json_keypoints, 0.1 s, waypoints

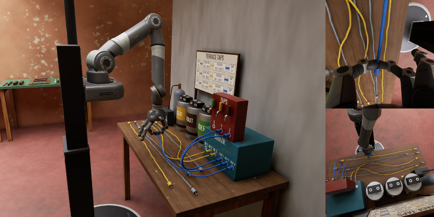R 371 -11 135, -1 7 -100, -100 10 2, 0, tips 0 -16 158, 30 94 176, 0 2 160, -30 94 176. Base. Camera -150 -1258 696, 40 87 -28, 91 -41 2
{"arm": {"points": [372.3, -19.1, 254.5, 380.5, -11.5, 134.6, 360.6, -9.6, 135.0], "thumb": [0.0, -16.3, 158.0], "index": [30.3, 94.1, 176.4], "middle": [0.0, 2.4, 159.6], "ring": [-30.3, 94.1, 176.4]}, "base": [0.0, 0.0, 0.000]}

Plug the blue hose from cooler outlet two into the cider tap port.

{"arm": {"points": [382.4, -18.6, 260.6, 391.4, -24.5, 140.7, 370.9, -20.6, 140.8], "thumb": [0.0, 0.8, 148.0], "middle": [0.0, -21.6, 141.6], "ring": [-30.3, 94.1, 176.3]}, "base": [0.4, 0.0, 0.001]}
